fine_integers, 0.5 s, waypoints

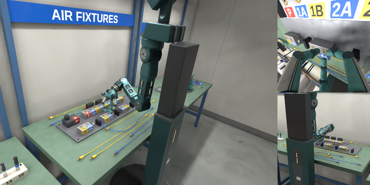R 312 82 73, -25 50 -83, -56 -77 -30, 22, tips 0 -21 153, 14 8 149, -18 10 153. Base. Camera -421 887 730, 48 -78 -41, -82 -57 12
31177,8204,7344,-25474,7127,5399,2182,0,-2092,15261,1371,792,14856,-1809,1044,15282,0,0,0

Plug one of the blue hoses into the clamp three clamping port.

31565,7666,11651,-25479,7136,5404,3515,0,-2109,15264,2712,1591,15458,-1855,1067,15283,1,0,-4
